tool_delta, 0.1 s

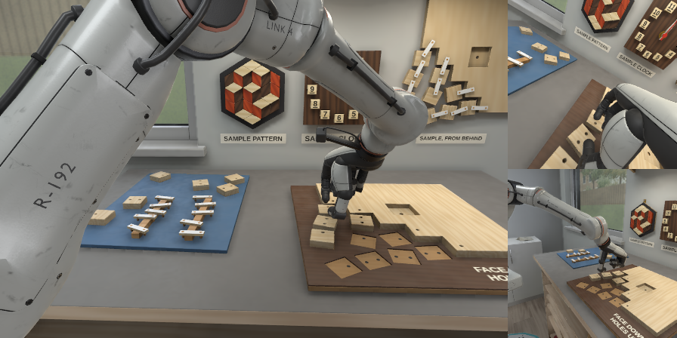R 175 333 676, -16 99 3, -1 -4 100, 29, tips 24 32 155, 23 102 157, 9 62 100, -14 58 87, -31 57 80. Base. Camera 389, 0 32 95, 100 1 0

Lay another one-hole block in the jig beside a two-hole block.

R553506509502502485501t500500500i500500500m500500505r499500502l500500502 B500500500
